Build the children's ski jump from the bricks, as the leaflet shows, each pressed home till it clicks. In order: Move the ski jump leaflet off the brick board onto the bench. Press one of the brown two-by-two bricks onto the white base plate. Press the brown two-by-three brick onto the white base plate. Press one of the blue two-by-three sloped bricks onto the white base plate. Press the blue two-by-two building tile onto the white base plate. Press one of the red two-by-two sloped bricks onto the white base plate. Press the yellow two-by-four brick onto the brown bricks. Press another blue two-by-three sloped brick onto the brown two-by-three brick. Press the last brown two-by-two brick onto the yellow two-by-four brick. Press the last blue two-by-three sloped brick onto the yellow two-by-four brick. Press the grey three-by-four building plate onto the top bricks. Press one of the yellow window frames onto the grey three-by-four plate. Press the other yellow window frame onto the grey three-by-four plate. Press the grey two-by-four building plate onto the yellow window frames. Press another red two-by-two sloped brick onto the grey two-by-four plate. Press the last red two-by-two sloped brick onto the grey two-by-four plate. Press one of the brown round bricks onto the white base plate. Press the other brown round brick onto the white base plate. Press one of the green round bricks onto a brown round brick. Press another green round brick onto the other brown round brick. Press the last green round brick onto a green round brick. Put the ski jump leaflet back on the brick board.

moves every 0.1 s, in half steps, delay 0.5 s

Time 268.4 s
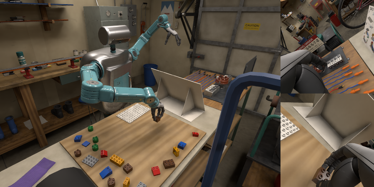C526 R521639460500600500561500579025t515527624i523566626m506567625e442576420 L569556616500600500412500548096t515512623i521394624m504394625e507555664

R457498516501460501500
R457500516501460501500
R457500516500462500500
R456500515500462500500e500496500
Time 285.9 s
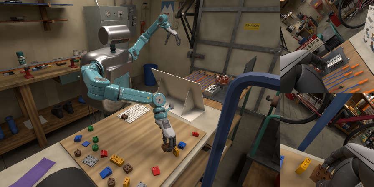C526 R531637405501600499538499407025t515526624i524566625m506567625e449571423 L569556616500600500412500548096t515512623i521394624m504394625e507555664

R494480603500476500500
R495482596500478500500
R497486583501482501500e525484515
R497488569501484501500e520486512
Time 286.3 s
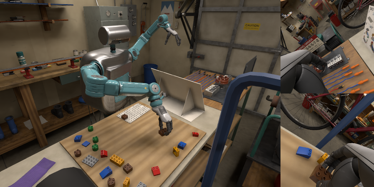C526 R529632430500600500555500417025t515526624i524566625m506567625e449568423 L569556616500600500412500548096t515512623i521394624m504394625e507555664

R498492547501488501500e514492509
Re507496504
hold
R500500500
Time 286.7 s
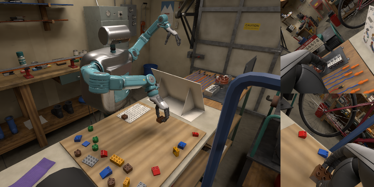C526 R528628448500600499567499426025t515526624i524566625m506567625e453565426 L569556616500600500412500548096t515512623i521394624m504394625e507555664

hold
B500500499
B498499492
B496497480
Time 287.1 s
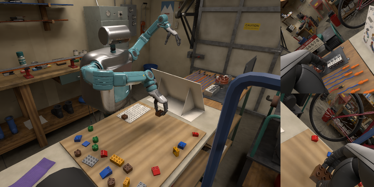C526 R528627456500600500572500430025t515526624i524566625m506567625e455564427 L569556616500600500413500548096t515512623i521394624m504394625e507555664

B494495465
B491493453
B489491443
B487490435
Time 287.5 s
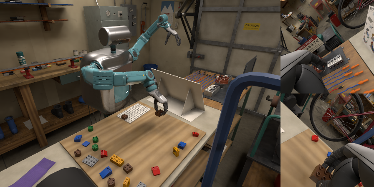C526 R528627456500600500571500430025t515526624i524566625m506567625e454564427 L569556616500600500413500549096t515512623i521394624m504394625e508555663

B487490430
B486490429
B487490431
B488490436
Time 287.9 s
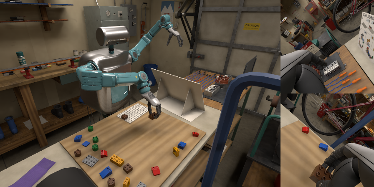C526 R511627445500600500563500422025t515526624i524566625m506567625e432564424 L571556599500600500419500559096t515512623i521394624m504394625e517555651

B489491444
B491493454
B494495466
B497497480
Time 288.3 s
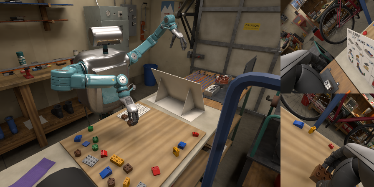C526 R479627430500600500544500410025t515526624i524566625m506567625e396564428 L570556567500600500434500575096t515512623i521394624m504394625e529555630

hold
hold
hold
hold
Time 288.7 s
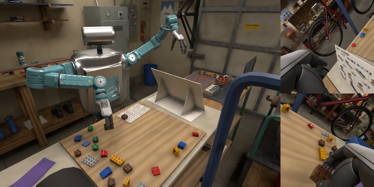C526 R452627424500600500529500404025t515526624i524566625m506567625e373564434 L565556544500600500447500585096t515512623i521394624m504394625e534555615

hold
R512504524500494500500
R527508551500486500500
R539514574500482500500
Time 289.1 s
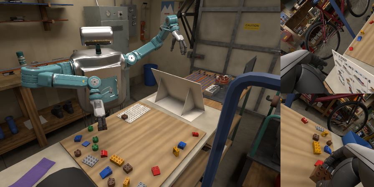C526 R449627424500600500527500404025t515526624i524566625m506567625e371564434 L564556541500600500449500586096t515512623i521394624m504394625e535555613

R544516585500478500500
R546518592500476500500e567500507
R548516595500476500500e570496510
R549516597500476500500e577506514
